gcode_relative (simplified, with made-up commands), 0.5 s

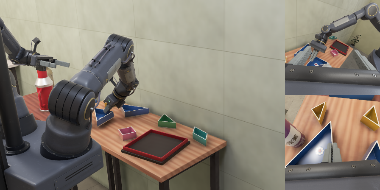R 568 171 722, -4 67 -74, 100 7 1, 2. L 441 305 964, 31 -93 -19, -91 -35 24, 110. Camera -597 -1005 1375, 73 59 -34, 61 -79 -7

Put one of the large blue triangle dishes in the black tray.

T1 G91 G1 X-17.4 Y-62.7 Z48.2 A-0.2 B0.1 C-8.9 S0.0
